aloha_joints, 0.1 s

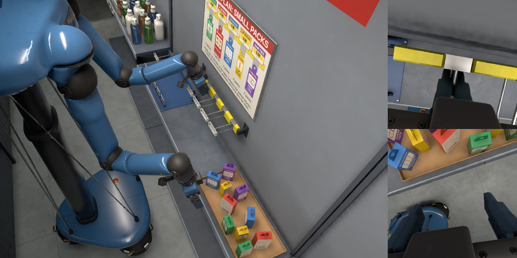R joints 45 2 122 11 -111 -34, 377 -459 987, 29 -3 -96, -10 -99 0, 94. L joints -23 24 94 -8 -100 22, 599 34 1010, 35 1 -94, 4 -100 0, 8. Torso joints 751. Base. Camera 141 -951 1988, 26 60 -76, 94 -35 4
[-0.396, 0.425, 1.647, -0.148, -1.747, 0.391, 0.08, 0.793, 0.031, 2.135, 0.198, -1.931, -0.600, 1.00, 0.751, 0.000, 0.000, 0.000]

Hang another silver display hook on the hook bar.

[-0.396, 0.425, 1.645, -0.147, -1.748, 0.391, 0.32, 0.793, 0.031, 2.135, 0.198, -1.931, -0.600, 1.00, 0.751, 0.000, 0.000, 0.000]
